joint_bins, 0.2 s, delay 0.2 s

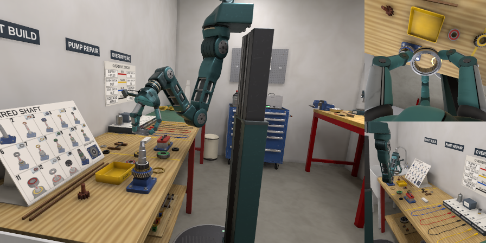R joints -39 11 132 15 -92 162, 377 276 187, 19 16 -97, -44 -86 -23, 59, tips 0 -36 152, 34 19 152, -33 19 152. Torso joints 748. Base. Camera 209 1095 381, 1 -98 -19, -100 -2 4

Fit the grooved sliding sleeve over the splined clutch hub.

111 152 96 120 119 136 77 128 128 128 128 128 128 128 128 128 128 128 128 128
